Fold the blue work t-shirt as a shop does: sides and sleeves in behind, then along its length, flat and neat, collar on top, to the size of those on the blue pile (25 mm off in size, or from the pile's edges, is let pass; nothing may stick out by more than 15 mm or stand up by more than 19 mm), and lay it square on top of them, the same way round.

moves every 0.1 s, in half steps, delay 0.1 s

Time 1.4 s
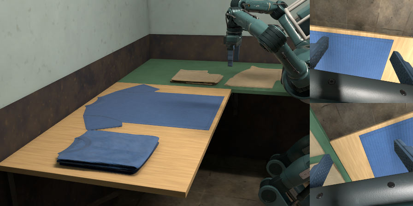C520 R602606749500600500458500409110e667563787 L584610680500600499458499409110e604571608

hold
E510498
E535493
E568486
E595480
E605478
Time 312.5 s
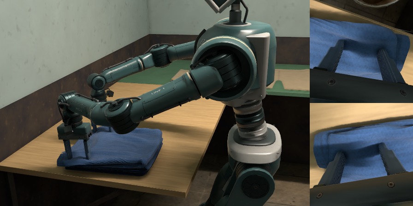C520 R438666621506600498597494475060e501593653 L424665565506600498403507524060e469604509

R498504490 L502504510
R498504490 L503504512
R497502488 L503504512
R497502488 L503504512
R497504488 L502504510
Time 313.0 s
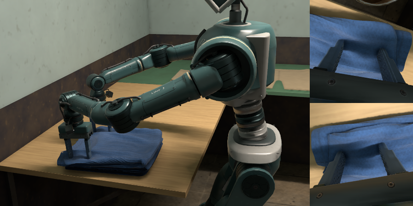C520 R437666619506600499597494475060e501593652 L424666567506600498403507524060e469604510

R498504490 L504502509
R498502490 L505504511
R500502490 L502504510
L502502508
R499504494
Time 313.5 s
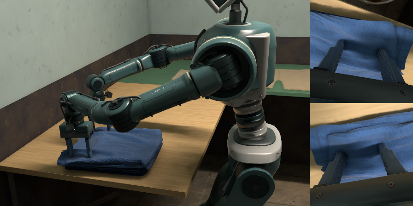C520 R437666617506600499597494475060e500593650 L425665568506600498403507524060e469604512

R499504496
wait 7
L501504504
hold
R499502494 L501504506
R498504492 L502504508
R498504490 L502502510
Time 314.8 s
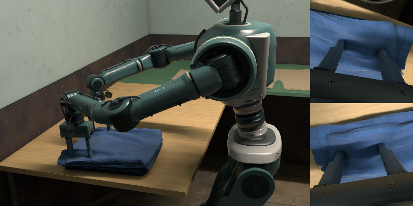C520 R437666617506600499597494475060e500593650 L425666569506600498403507524060e469604512

R497504488 L503502512
R499502488 L503504512
R499502488 L502504510
R498504490 L505504511
R498504490 L505502511
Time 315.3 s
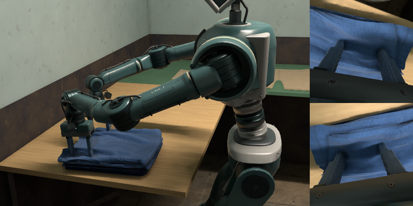C520 R436666615506600499597494475060e499593648 L425665571506600498403507524060e469604514

R498502490 L503504512
R497502488 L503504512
R497504488 L503502512
R497504488 L502504510
R500502490 L502504510
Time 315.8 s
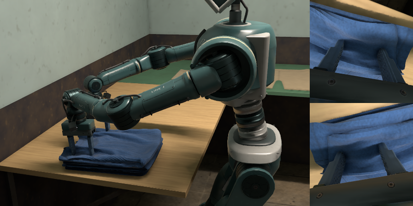C520 R436666613506600499597494475060e498594646 L426665573506600498403507524060e469604516

R500502492
R499504494 L504502507
hold
hold
L501504504
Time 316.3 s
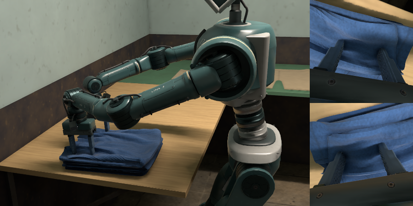C520 R436666612506600499597494475060e498594646 L426665574506600498403507524060e469604516

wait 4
R501494498 L501494504
R501484498 L501486504
R500474498500498498500 L500474502
R500466500 L501466498502500500500
R502460501496500501500 L500462498506500499500
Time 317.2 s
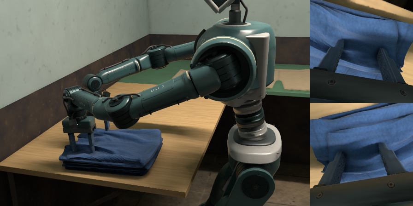C520 R436662611507600498597493476060e498591647 L426661574507600498403507524060e469603515

R505462503492500502500 L499464496510500498500
R503466505486498503500 L499468496514502497500
R504472507484498504500 L500474492516500496500
R505476511483500504500 L499476488517500496500
R505478513483500504500 L498478484517500496500
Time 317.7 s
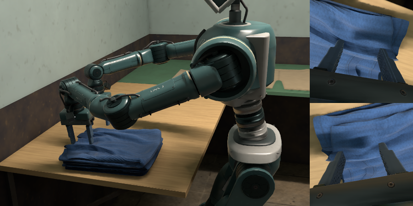C520 R437653612504599488597493477060e502589656 L426653573509599509403507525060e468602507

R506478517483500504500 L497480480516500496500
R509480520483500504500 L499482478516500496500
R510482524482500502500 L498482474517500494500
R511484528484500502500 L497484470517500496500
R512486532484500504500 L496488468517500496500
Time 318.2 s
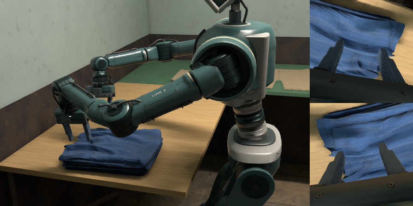C520 R439647618501596472597493478060e508590665 L426647567514596525404507526060e469603497

R513488534483500504500 L496490466517500496500
R513492534484500504500e531498534 L494492467516500496500
R511496528486500503500e525500527 L496496468512500497500
R508496523490500502500 L496496474510500498500
R506498517492500502500 L498498482508500498500
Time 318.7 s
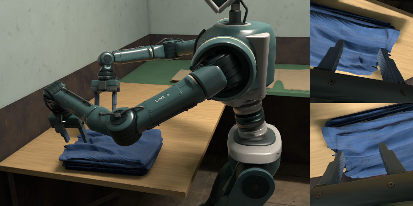C520 R441645626497592460598494479060e515590672 L424645559516592537404506527060e471605489

R504500509 L500500490
hold
R500500500
hold
hold
R499500496502500500500 L499500504498500500500
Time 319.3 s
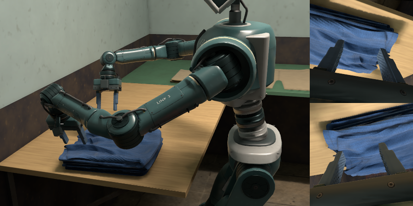C520 R442645628497590457598494479060e517591674 L424645556517590540404506527060e472606486

R497500495504500499500 L500502506496500501500
R496502491508500498500 L500502510492500502500
R495504489510500498500 L501504512490500502500
R494506485512500497500 L501506514488500503500
R494510485514500497500 L502508516486500503500
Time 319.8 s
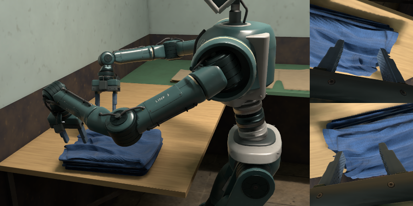C520 R441645626498593463597494479060e515591672 L424646559516593534404506527060e471605489

R494512483514500497500 L502510518486500503500
R492512483514500497500 L502514518486500501500
R492514483514500497500 L502516518486500501500
R492516483514500497500 L502516518484500504500
R494518485516502496500 L502518516484500504500
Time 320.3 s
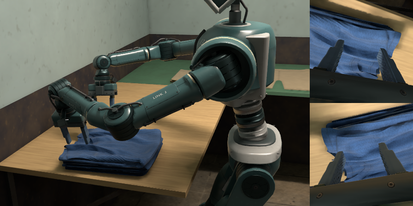C520 R439649622501597475597493478060e509590666 L425649563514597522404508526060e469604496

R494518485516500496500 L502518516486500503500
R494520485514500497500 L500518516486500503500
R492520485514500497500 L500520516486500503500
R492522485514500497500 L502520518484500504500
R492524485514500497500 L502522516484500504500
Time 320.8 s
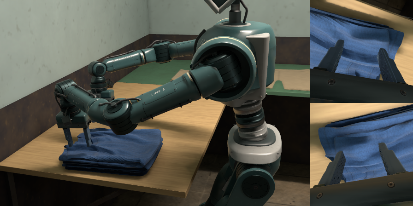C520 R438654618504599488597493477060e504590659 L425654568510599509404508525060e468603504

R492528485514500497500 L499524515486500503500
R495532487514500497500 L499528515488500503500
R496532493 L502530508492500502500
R500530498504500499500 L500528502497500503500
R500524500 L500524500
